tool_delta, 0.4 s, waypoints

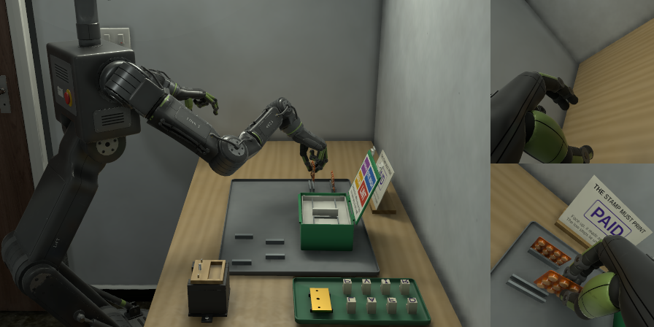R 205 686 1764, 2 100 0, 100 -2 -4, 2, tips 15 36 124, 24 53 125, 7 54 125, -10 41 58, -22 42 52. L -153 602 2082, 41 91 9, -88 42 -21, 58, tips 15 -10 124, 24 -83 125, 6 -83 125, -10 -40 66, -21 -39 60. Base. Camera 778, -1 35 94, 100 2 0

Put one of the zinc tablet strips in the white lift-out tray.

R417504458513500502498t501507498i499496498m500497499r499500500l500500501 L501500500500500500500t500501500i500500500m500500500r500500500l500500499 B500500500
